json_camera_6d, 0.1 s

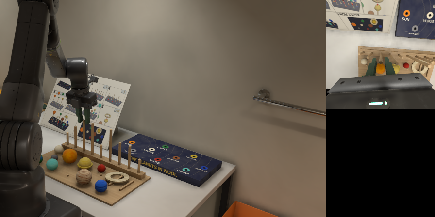R -314 46 1497, 0 88 48, 92 19 -34, 23. Base. Camera 731, 7 -94 -34
{"arm": {"position": [-0.314, 0.046, 1.497], "rotation": [0.394, -0.443, 0.805, 0.919, 0.194, -0.343], "gripper": 0.023}, "base": [0.000, 0.000, 0.000]}

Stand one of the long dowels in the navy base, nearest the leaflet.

{"arm": {"position": [-0.315, 0.064, 1.504], "rotation": [0.393, -0.444, 0.805, 0.919, 0.194, -0.342], "gripper": 0.023}, "base": [0.000, 0.000, 0.000]}
